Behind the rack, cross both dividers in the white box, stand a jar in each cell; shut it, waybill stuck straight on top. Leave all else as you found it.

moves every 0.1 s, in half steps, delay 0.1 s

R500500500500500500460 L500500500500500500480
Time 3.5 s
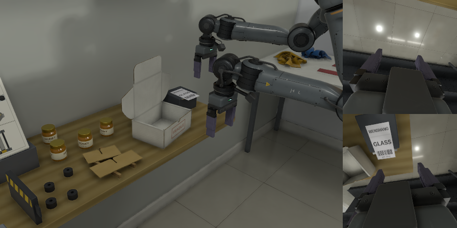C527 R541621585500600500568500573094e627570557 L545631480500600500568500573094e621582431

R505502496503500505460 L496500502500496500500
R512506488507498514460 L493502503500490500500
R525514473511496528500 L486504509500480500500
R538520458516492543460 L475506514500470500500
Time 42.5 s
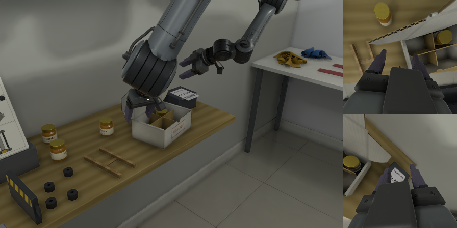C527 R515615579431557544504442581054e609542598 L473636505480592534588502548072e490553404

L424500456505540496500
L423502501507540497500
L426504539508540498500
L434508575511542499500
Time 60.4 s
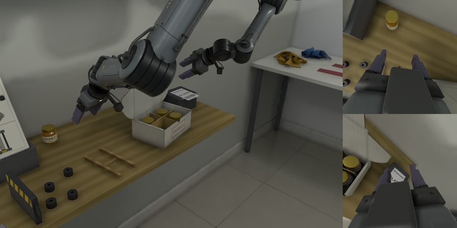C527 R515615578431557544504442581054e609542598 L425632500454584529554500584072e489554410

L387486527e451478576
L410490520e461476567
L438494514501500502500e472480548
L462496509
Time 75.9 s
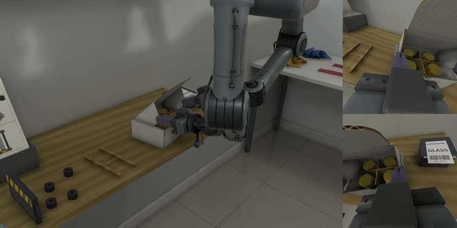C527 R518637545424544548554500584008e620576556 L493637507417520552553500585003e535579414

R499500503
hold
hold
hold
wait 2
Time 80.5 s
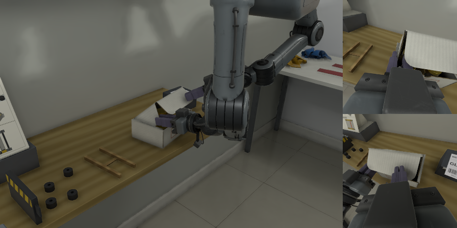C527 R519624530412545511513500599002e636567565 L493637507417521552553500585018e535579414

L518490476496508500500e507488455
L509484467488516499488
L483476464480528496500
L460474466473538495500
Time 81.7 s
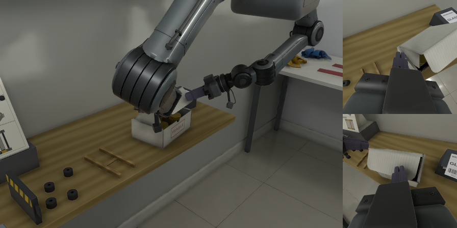C527 R519625530412546512513500599002e637567565 L477625506471561574596520521001e488550385

L500500562470546492500
L519508564468546493500e441506605
L534514568468544493500e448510626
L540516567468544493500
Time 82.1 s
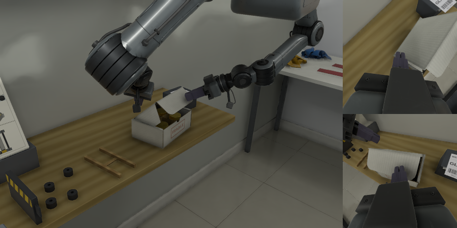C527 R519625530412546512513500599002e637567565 L476625518498578563597516483001e474549401

R498504501500500504500 L541516560470542492500
R497510504502500510500 L536516549472536493500
R494518505504500518500 L530516530480524496500
R491524509504500527500 L525516510490514498500
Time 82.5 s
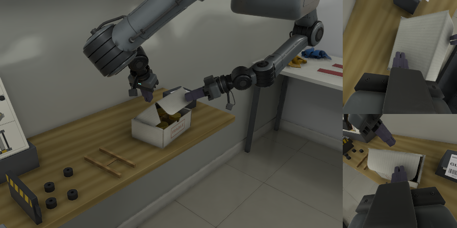C527 R519625530410542512513500599002e636567564 L485628532519589541588503452001e468551430

R487526510503500530500 L516516497
R485522511505500529500 L511512495
R486514509504500522500 L505508497500500500500
R491508504501500513500
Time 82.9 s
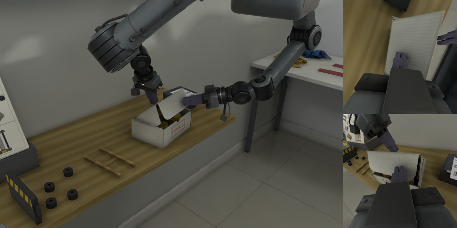C527 R516630532403522512513500599002e633571560 L489631533522591536585500447001e469551435

R495504503
L502502499
R498500501500500500500
hold
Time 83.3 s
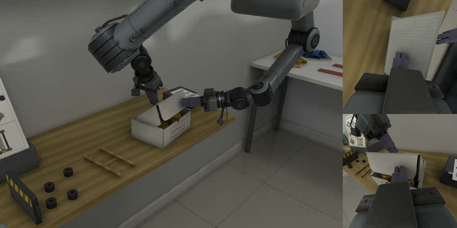C527 R515631533402516513513500599002e631572558 L489631533522591536585500447001e469552435

hold
R498504501 L502504499
R498508501 L502506499
R500514500e489506496 L503508501
R500520500e489506494 L504510500
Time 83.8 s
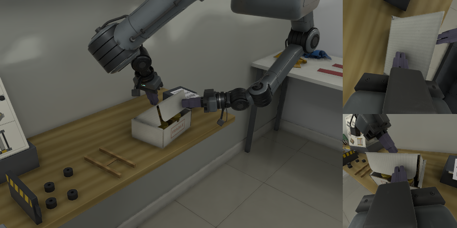C527 R516632533402516513513500599002e631572557 L489632532522591536585500447001e469552435

R500522500e489508490 L504512498
R500522500 L505512497
R502518499 L504512498
R504512498 L504512498
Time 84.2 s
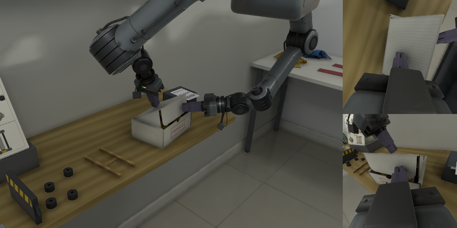C527 R516637533402516512513500599002e629573556 L490634532522591536585500447001e470553435

R511502495498500501500 L505516497
R521490497494500501528 L505520497
R528476513482498500500 L507526497
R531468534466496498500 L505524497500500500500
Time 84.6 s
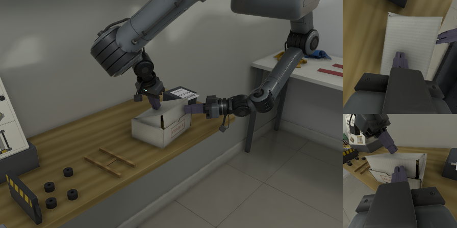C527 R519638532402516512513502599002e630573555 L491637531523591536584500446001e471554435

R528460555456494501500 L502524499
R524458566450492501500 L502522499
R526462570447492500500 L500520500
R526472570447492500500 L498512501
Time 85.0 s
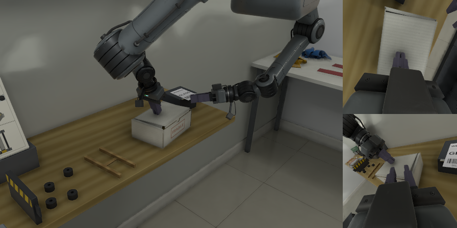C527 R525629543402519502509533594030e639563570 L492642530523591536584500446001e472555435

R529486566445492501500e512452558 L493500499
R531500565445492499500 L487486495
R530514563445492499500 L473462489
R532526560445492501500 L462442485
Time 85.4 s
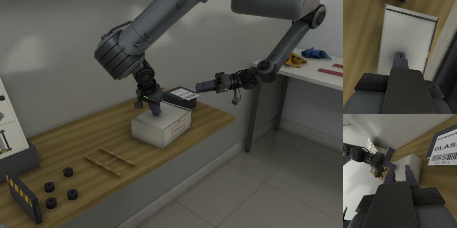C527 R531626558402518489504568573030e643552583 L491642530523591536584500446001e472555434

R534540559447492500500 L462444485
R535548561447494500500 L472456487
R536550558447494500500 L481474493
R536550554449494500500 L492488497
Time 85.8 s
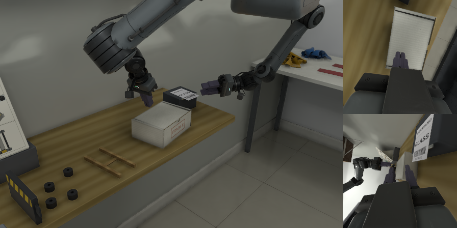C527 R539634572403510477501592539030e641554583 L484630527522591536584500447001e467550430

R529542548458494500500 L497496499
R524534537467494500500
R515522526476496500500
R509512515486500498500
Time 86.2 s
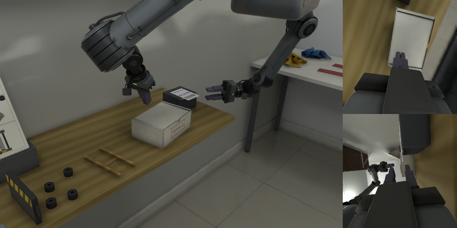C527 R545643582405502470500600507030e633562578 L482629526523591536584500446001e467549429

R505506506495500498500
hold
hold
hold
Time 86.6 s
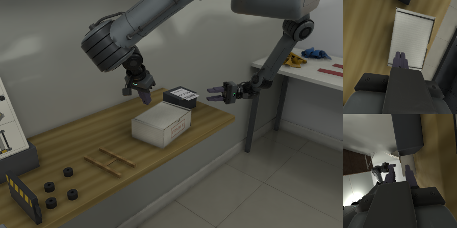C527 R547645584405500469500600500030e631564577 L482629526523591536584500446001e467549429

hold
R495500498
R488500497
R478500495
R472500491
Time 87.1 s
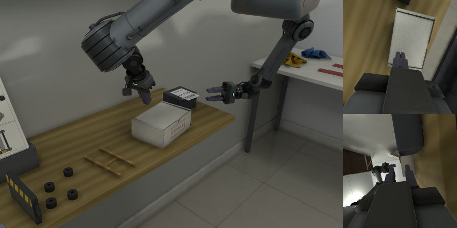C527 R545645584405500469500600500030e630564577 L482629526523591536584500446001e467549429

R466502489
R464500488
R464500490
R469500490500498500470
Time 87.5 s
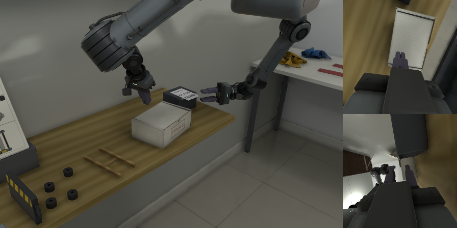C527 R538645582405500469500600500030e627565577 L482629526523591536584500446001e467549429

R477500493
R485500496500500500500
hold
hold
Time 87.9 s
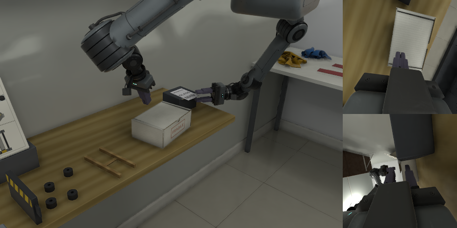C527 R533645580405500469500600500023e625566577 L482629526523591536584500446001e467549429

hold
hold
hold
hold
R502494499
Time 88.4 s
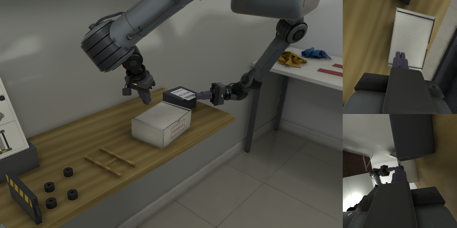C527 R533645580405500469500600500000e625566577 L482629526523591536584500446001e467549429

R503486496
R506476489
R504466476497498499500
R490456460496496495500
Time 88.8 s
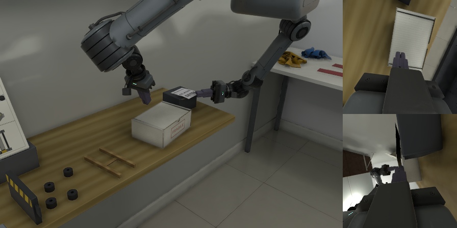C527 R533641578405500469500600500000e628564578 L482629526523591536584500446001e467549429

R471448443494494492500e527466529
R460452424491490491500
R450458413491488491500
R446474404490488489500
